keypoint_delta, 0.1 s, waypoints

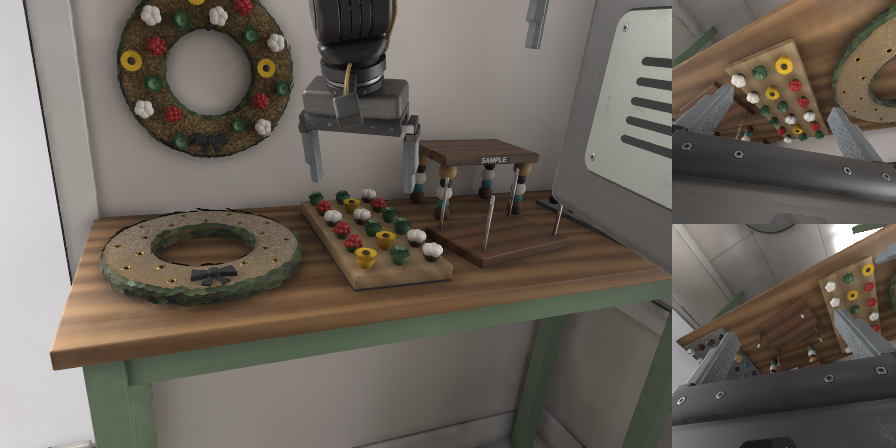R 289 -6 602, 0 100 0, -100 0 -8, 110. L 41 166 585, 14 94 31, -94 4 33, 110. Camera 328, 2 37 93, 100 -5 0

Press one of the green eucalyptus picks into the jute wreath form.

R500500500 L500498501496497503496503501
